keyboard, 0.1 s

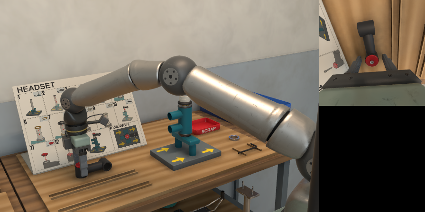R -265 540 1072, 0 100 0, 46 0 -89, 63. Camera 581, -1 30 95, 100 3 0

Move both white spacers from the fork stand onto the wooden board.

> d1 r23 e6
